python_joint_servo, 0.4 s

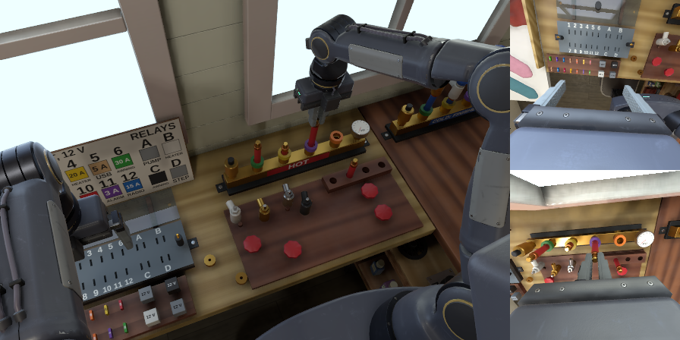R joints -12 38 0 80 -20 68 21, 535 -148 164, 0 1 -100, 0 -100 -1, 10. L joints 1 -5 -8 102 -21 80 -6, 337 350 278, 0 0 -100, 0 -100 0, 110. Torso joints 496. Base. Camera 38 193 884, 49 -19 -85, -35 -94 1
right.servo_j([-0.209, 0.661, -0.004, 1.390, -0.357, 1.187, 0.358])
right.gripper.move(0.010)
left.servo_j([0.015, -0.089, -0.147, 1.784, -0.364, 1.399, -0.107])
left.gripper.move(0.110)
torso.move(0.496)
base.move(0.000, 0.000, 0.000)

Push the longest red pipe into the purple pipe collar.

right.servo_j([-0.197, 0.694, -0.009, 1.402, -0.357, 1.159, 0.359])
right.gripper.move(0.000)
left.servo_j([0.014, -0.085, -0.146, 1.780, -0.364, 1.401, -0.106])
